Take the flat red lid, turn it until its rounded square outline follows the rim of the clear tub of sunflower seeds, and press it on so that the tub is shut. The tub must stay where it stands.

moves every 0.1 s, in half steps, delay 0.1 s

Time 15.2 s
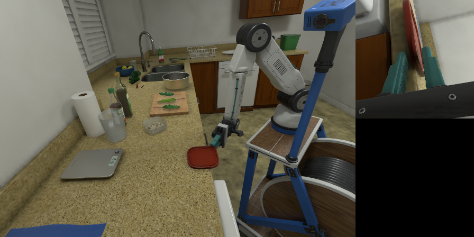C530 R529629401442500419500400500022

hold
R500500500500500500478
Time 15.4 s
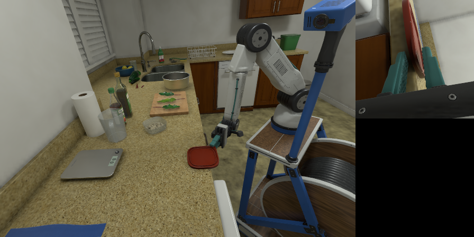C530 R529629401442500419500400500022

hold
hold
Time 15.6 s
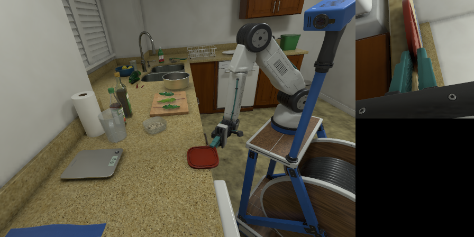C530 R529629401442500419500400500010

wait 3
R500490500
R496476503
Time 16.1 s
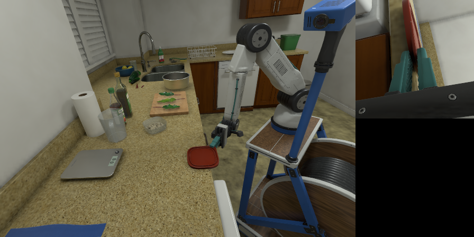C530 R529629401442500419500400500010

R487456510500502500500
R476444519502508500500
